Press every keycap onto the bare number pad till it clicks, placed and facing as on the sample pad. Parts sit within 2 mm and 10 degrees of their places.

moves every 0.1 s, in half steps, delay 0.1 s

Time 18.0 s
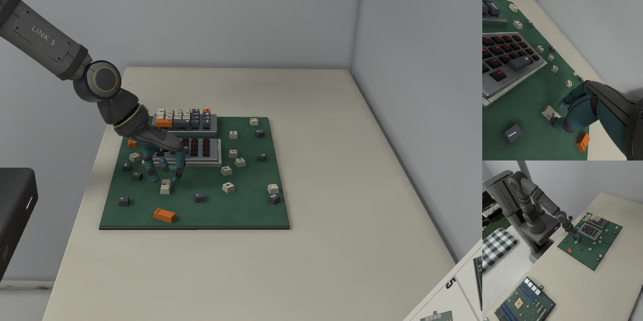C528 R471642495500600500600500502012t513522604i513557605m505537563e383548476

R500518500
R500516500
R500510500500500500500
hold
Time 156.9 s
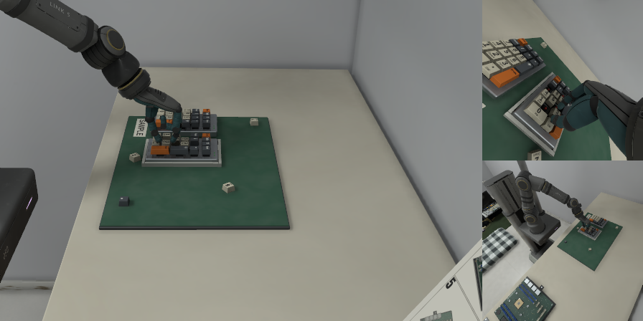C528 R467638527500600500600500505007t512525604i513555606m506537555e387550484

Rt500495500i500502500
Rt500496500
hold
hold
hold
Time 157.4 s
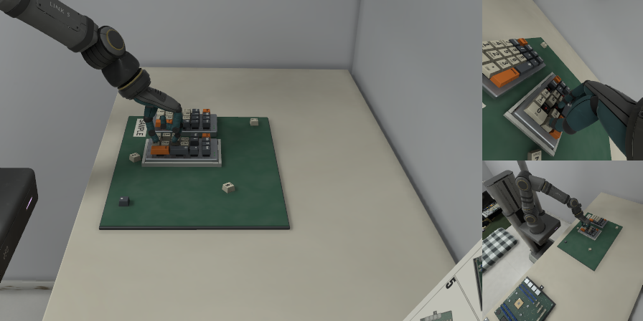C528 R467638527500600500600500505014t512520604i513557606m506537555e387550484

R502496498t500500501
R502494498
R500492498
R500494498t500502500m500500504
Rm500500505
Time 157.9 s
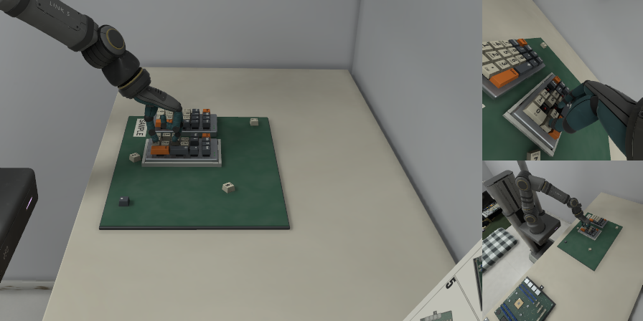C528 R467637527500600500600500505015t512520605i513557606m506537555e387550483

Rm500500505
Rm500500504
Rm500500502
Rm500500502
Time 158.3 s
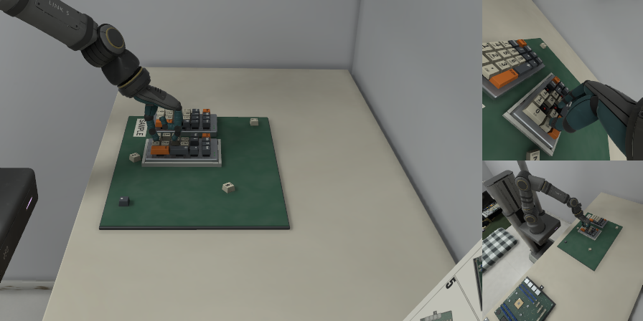C528 R467637527500600500600500505013t512521605i513557606m506536561e387550483

hold
R498498498500500502500
R486496498501500510500
R474496498499500518500
R474500498499500518500
R482506499
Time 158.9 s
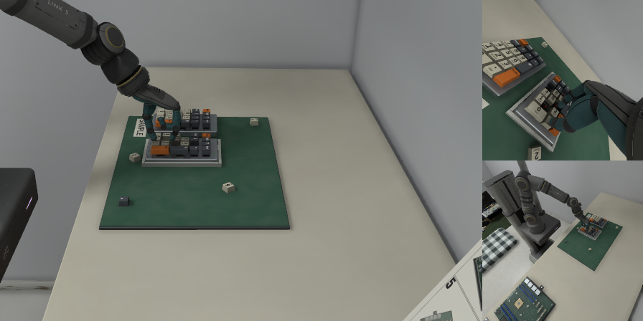C528 R465637527496600500600504505013t512521605i513557606m506536562e386549483

R492510499
R498514498
R500518498
R500520498
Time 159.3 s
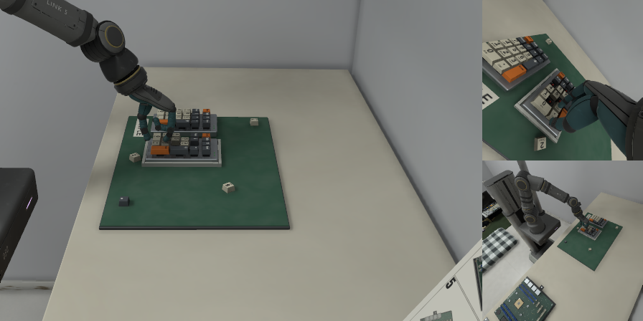C528 R463637527492600499600508505013t512521605i513557606m506536562e386549483

R498520498i499500500
hold
hold
Ri499502501
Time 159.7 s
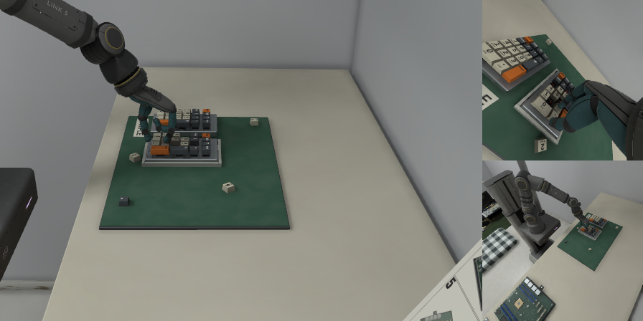C528 R463638527493600500600507505012t512521605i513556605m506536562e387549483

hold
hold
R497508495i500503501
R497498495
R497488495498500500500
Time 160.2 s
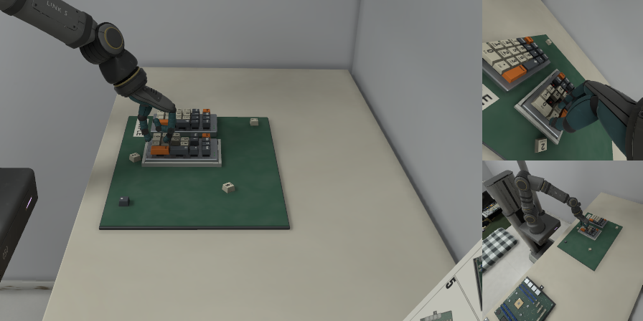C528 R463638527493600500600507505013t512521605i513557605m506536562e386549483

R503482494499504494500
R523484477500520488500
R553490457500542486500i500499500
R589496426499568490500
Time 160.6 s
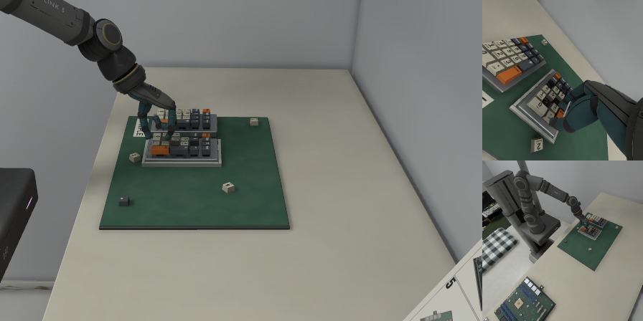C528 R465636525496600500600504500013t512521605i513558606m506536562e385549482

R619498404499590494500
R637500388499606496500
R642504383498610498500
R628518393498600498500
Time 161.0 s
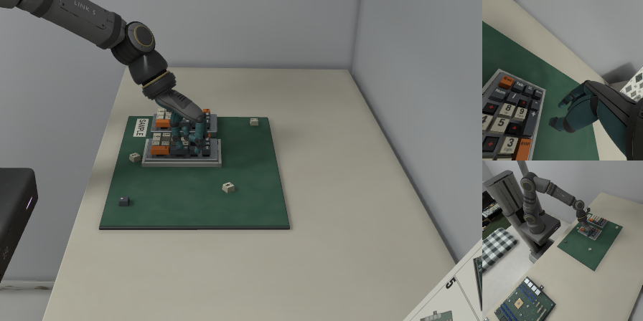C528 R483635511499600500589501454013t512521605i513558606m506536562e394552487

R604532410500582498500
R567536437500554498500
R536532459
R516522476
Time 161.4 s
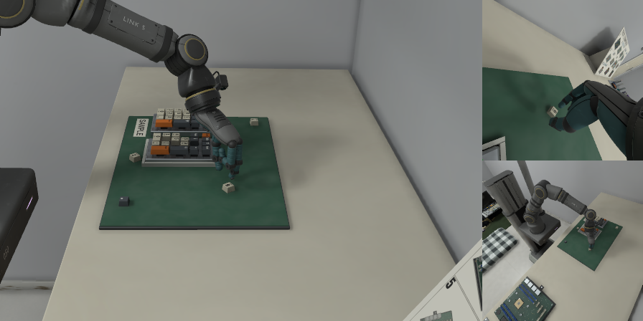C528 R498640498499600500562501421013t512521605i513558606m506536562e410562494

R504514486
hold
hold
hold
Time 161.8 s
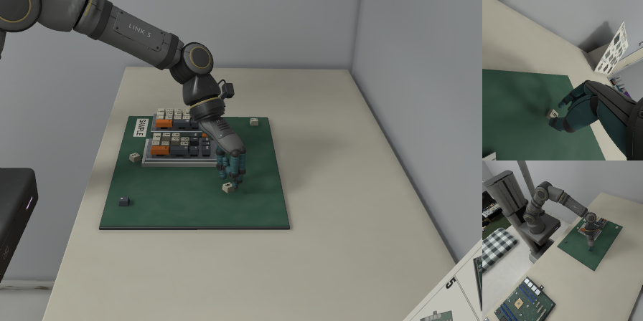C528 R499642496500600500560500420013t512521605i513558606m506536562e413563495

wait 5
R498506500
R498514500
R498516500
R500514498
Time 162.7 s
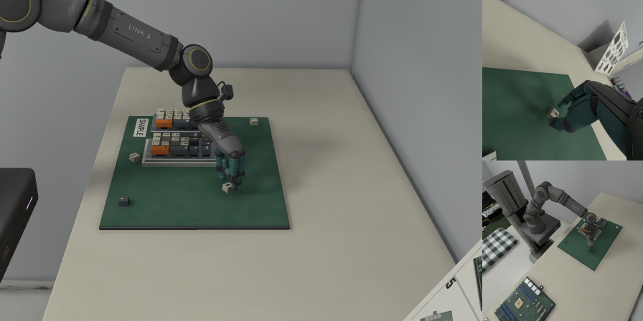C528 R499643496500600500560500420013t512521605i513558606m506536562e413563495

hold
hold
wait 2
R500500500t500506500i500494500
hold
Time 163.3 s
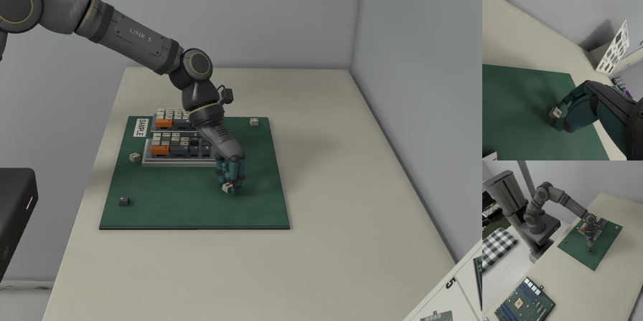C528 R499645496500600500560500420013t512521605i513558606m506536562e413564495

Rt500506500i500493500
Rt500506500i501493500
R500500498t500501499i500497499
R500498498t501505498i501493498
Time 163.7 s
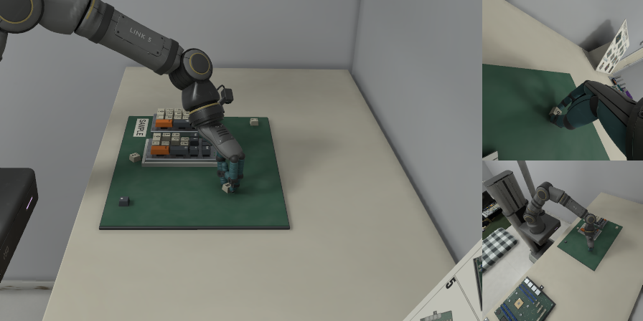C528 R499645496500600500560500420005t512527605i513552606m506536562e413564496

R500492498t501509497i502490496m500500498
R500482500500498500500t501513496i502489496m500500497
R495470503500488500500
R490460511500470500500m500500497
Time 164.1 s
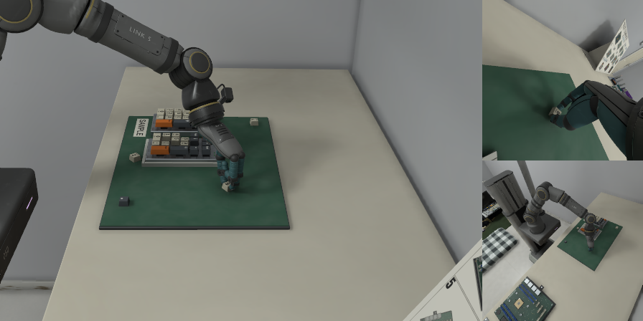C528 R499644496500600500560500420004t513527605i513550605m506537561e413564495

R478464525500440500500m500500497
R466472538500410500500
R455472550500382500500
R450464556500368500500t502512496m500500497
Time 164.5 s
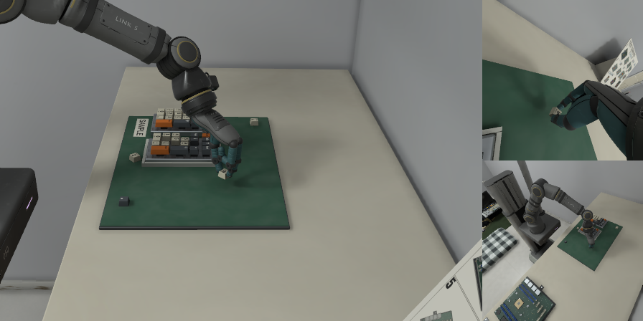C528 R497639499500600500578500438003t512527604i513550605m506537557e407558491

R450468554500370500500
R455476548500380498500
R461488545500390498500t502511497i502489496m500501498
R464494543500394498500
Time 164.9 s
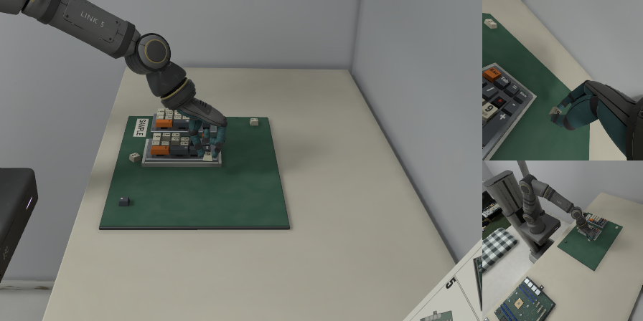C528 R488634508499600500600501502003t513528604i513551606m506537555e397552482

R466498544500396498500
R463498545502390498500
R458498553504376501500
R455498558504366501500e558526450
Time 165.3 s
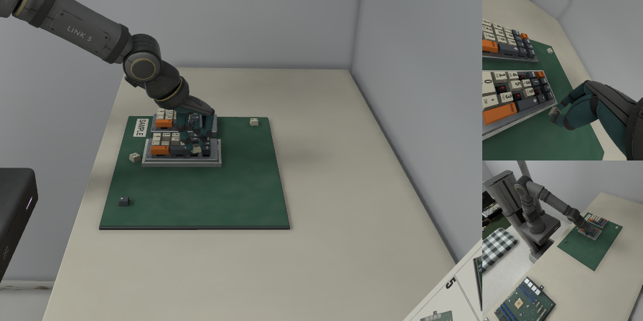C528 R482634515499600498583502556004t513527604i514550605m506538553e397551475

R455500560506364501500
R458500553506378501500
R466500540506404501500
R476502527504434503500
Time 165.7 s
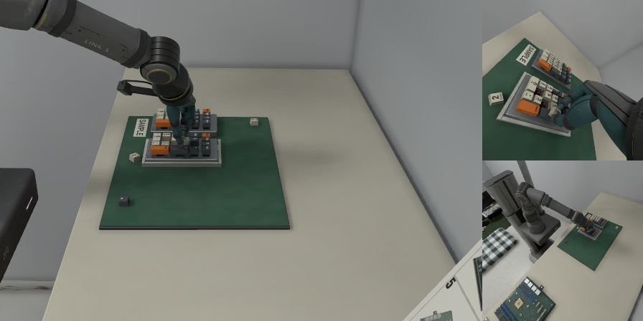C528 R475635524501600498526501596004t513527604i514550605m506538553e406556469

R488508514502464502500
R495512507
R498512502
R500508500
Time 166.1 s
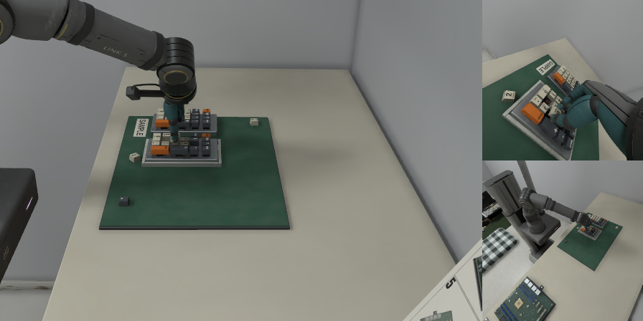C528 R472636527500600500498500600004t513527604i514550605m506538553e411559467

R500504498
hold
hold
hold
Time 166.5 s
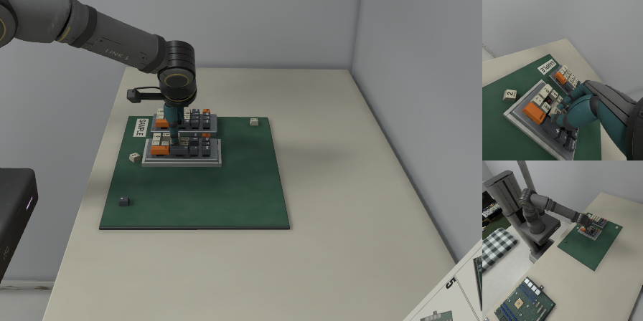C528 R472637527500600500497500600004t513527604i514550605m506538553e412560467

R500502500
R500506500
R500508500
R500508500
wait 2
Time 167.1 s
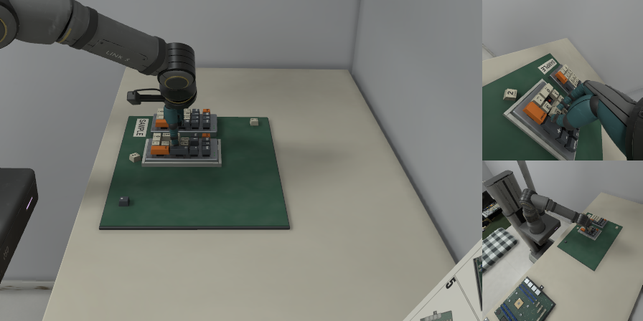C528 R472638527500600500497500600004t513527604i514550605m506538553e413560467

hold
Rt501506499i500495499
R500500498t500501500i500500501
R500498498t500499500i500501500
